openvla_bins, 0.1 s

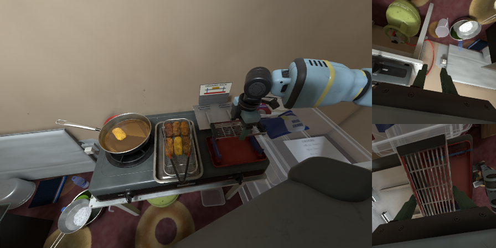R 210 17 549, 1 66 75, 16 74 -65, 82. L -391 399 385, -15 -7 99, -98 16 -14, 32. Base. Head -24 49. Camera 1144, 0 -66 -75

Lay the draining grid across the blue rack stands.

128 135 123 128 128 128 168 128 128 128 128 128 128 74 128 128 128 128 128
